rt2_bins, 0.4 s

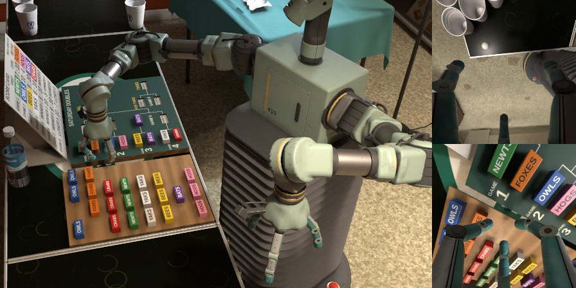R 476 -397 765, -2 2 -100, -91 42 2, 44, tips 0 -30 147, 26 15 147, -26 15 146. L 497 364 1043, 0 0 -100, 0 -100 0, 142, tips 0 82 147, 71 -41 147, -71 -41 147. Base. Camera 1122 836 1928, -52 -57 -63, -76 65 5

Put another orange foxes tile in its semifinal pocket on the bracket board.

0 175 173 127 126 126 128 175 128 128 128 128 128 128 128 128 128 128 128 128 128 128 128 0 128 128 128 128 128 128 128 128 128 128 128 128
